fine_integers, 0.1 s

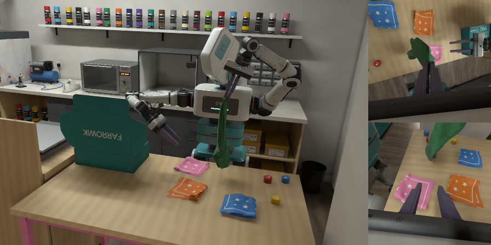R 398 -171 164, -1 76 -65, 100 1 -1, 41. L 413 65 430, 1 -32 -95, 1 -95 32, 4. Base. Camera 1767 224 747, -92 -24 -32, -27 96 4
39829,-17104,16368,-16950,-17065,-7780,4106,41251,6458,42959,28202,126,74,422,0,0,0

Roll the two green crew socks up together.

39829,-17104,16366,-16949,-17064,-7779,4106,41302,6026,44480,28004,128,95,0,7,1,1
